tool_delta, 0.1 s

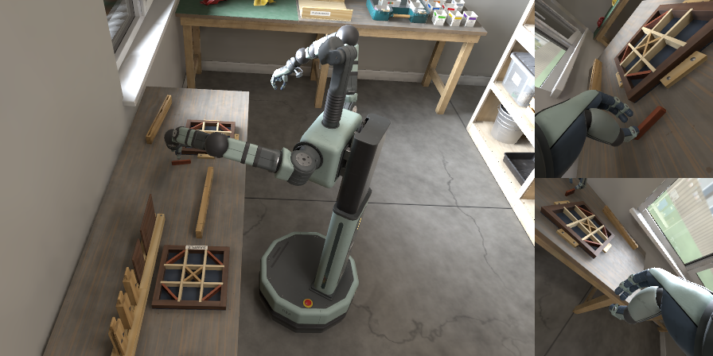R 128 1077 1761, 0 100 0, -99 0 17, 16, tips 13 25 104, 20 54 105, 6 54 105, -8 34 55. L -316 1222 1388, 0 100 1, 22 1 -98, 17, tips 13 -25 104, 20 -54 106, 5 -54 105, -8 -33 55. Base. Camera 1277, 5 69 72, 100 -7 0

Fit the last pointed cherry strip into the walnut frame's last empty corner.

R500500500t500500500i500499500m500500500r500500500 L509502522500500500501t500500500i500499500m500500500r500500500
